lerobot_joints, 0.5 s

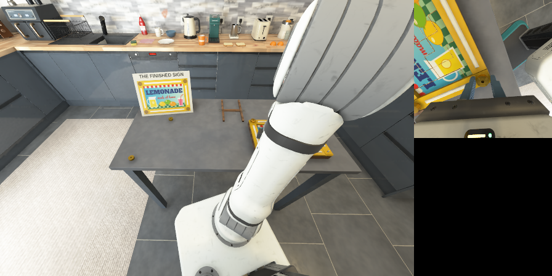R joints 47 3 137 0 40 81, 282 -240 55, 0 0 -100, -78 62 0, 34. Torso joints 448. Base. Head -18 50. Camera -3 126 595, 61 -20 -77, -31 -95 0
{"j1.pos": 47.3, "j2.pos": 2.8, "j3.pos": 136.7, "j4.pos": 0.2, "j5.pos": 40.3, "j6.pos": 81.1, "grip.pos": 30, "t1.pos": 447.9, "forward.pos": 0.0, "left.pos": 0.0, "turn_left.pos": 0.0, "pan.pos": -17.8, "tilt.pos": 50.1}

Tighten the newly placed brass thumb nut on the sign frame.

{"j1.pos": 47.4, "j2.pos": 3.0, "j3.pos": 136.6, "j4.pos": 0.3, "j5.pos": 40.4, "j6.pos": 13.2, "grip.pos": 31, "t1.pos": 447.9, "forward.pos": 0.0, "left.pos": 0.0, "turn_left.pos": 0.0, "pan.pos": -17.8, "tilt.pos": 50.1}
